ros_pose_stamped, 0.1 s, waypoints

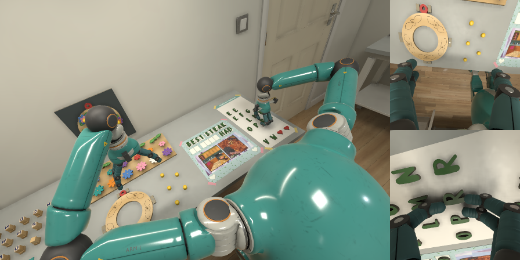R 426 -324 4, -1 -1 -100, -98 22 1, 27, tips 0 -24 129, 12 22 131, -12 18 130. L 385 339 235, 0 -1 -100, 0 -100 1, 126, tips 0 75 145, 12 -74 147, -12 -74 147. Base. Camera -43 298 717, 66 -30 -69, -55 -82 -17
right_pose: {position: {x: 0.4256, y: -0.3245, z: 0.0040}, orientation: {x: 0.625, y: -0.780, z: 0.000, w: 0.007}}
right_gripper: {position: 0.0269}
right_thumb: {thumb_x: 0.0000, thumb_y: -0.0238, thumb_z: 0.1293}
right_index: {index_x: 0.0115, index_y: 0.0223, index_z: 0.1309}
right_middle: {middle_x: -0.0115, middle_y: 0.0181, middle_z: 0.1295}
left_pose: {position: {x: 0.3850, y: 0.3386, z: 0.2351}, orientation: {x: 1.000, y: 0.000, z: -0.001, w: 0.004}}
left_gripper: {position: 0.1261}
left_thumb: {thumb_x: 0.0000, thumb_y: 0.0751, thumb_z: 0.1454}
left_index: {index_x: 0.0115, index_y: -0.0740, index_z: 0.1466}
left_middle: {middle_x: -0.0115, middle_y: -0.0740, middle_z: 0.1466}
base: {forward: 0.0000, left: 0.0000, turn_left: 0.000}

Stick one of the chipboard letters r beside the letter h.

right_pose: {position: {x: 0.4392, y: -0.2820, z: 0.0186}, orientation: {x: 0.622, y: -0.783, z: 0.000, w: 0.007}}
right_gripper: {position: 0.0126}
right_thumb: {thumb_x: 0.0000, thumb_y: -0.0212, thumb_z: 0.1283}
right_index: {index_x: 0.0115, index_y: 0.0187, index_z: 0.1296}
right_middle: {middle_x: -0.0115, middle_y: 0.0168, middle_z: 0.1297}
left_pose: {position: {x: 0.3850, y: 0.3386, z: 0.2341}, orientation: {x: 1.000, y: 0.001, z: 0.000, w: 0.000}}
base: {forward: -0.0001, left: 0.0000, turn_left: 0.000}
